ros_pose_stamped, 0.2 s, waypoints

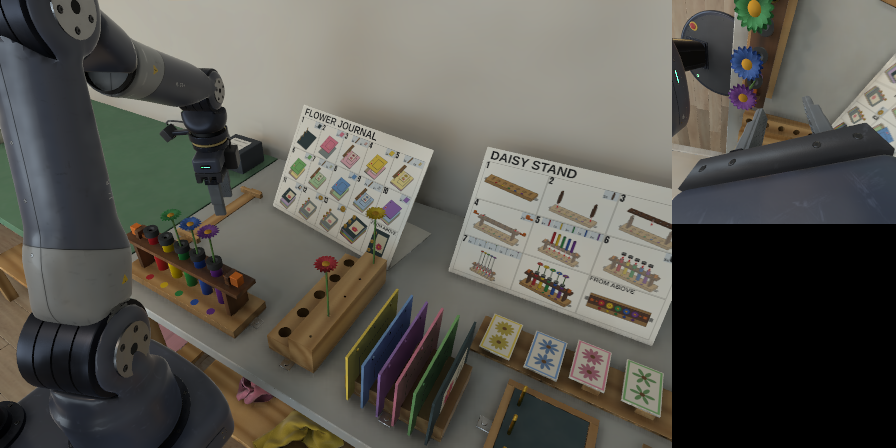R 428 151 247, 1 -1 -100, 84 55 0, 54. Base. Camera -59 -439 727, 67 44 -60, 54 -84 -2
pose: {position: {x: 0.4281, y: 0.1509, z: 0.2469}, orientation: {x: 0.474, y: 0.880, z: 0.000, w: 0.005}}
gripper: {position: 0.0537}
base: {forward: 0.0000, left: 0.0000, turn_left: 0.000}

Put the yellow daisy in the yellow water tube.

pose: {position: {x: 0.4575, y: 0.1046, z: 0.2481}, orientation: {x: 0.480, y: 0.877, z: -0.001, w: 0.005}}
base: {forward: 0.0000, left: -0.0001, turn_left: 0.000}
